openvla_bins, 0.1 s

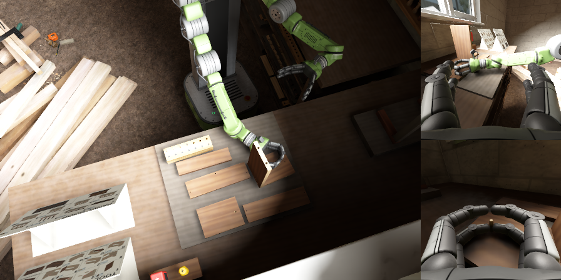R 300 97 1391, 78 60 -20, -63 72 -29, 2, tips 18 -11 130, 18 8 129, -18 10 130, -18 -10 130. L 352 -239 1409, -77 61 -19, -63 -70 33, 126, tips 18 74 147, 18 -73 147, -18 -74 147, -18 74 146. Base. Camera 2208, -2 -38 -92

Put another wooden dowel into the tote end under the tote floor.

128 128 128 128 128 128 45 128 128 128 128 128 128 128 128 128 128 127 128 128 128 128 128 128 128 255 128 128 128 128 128 128 128 128 128 128 128 128 128 128 128
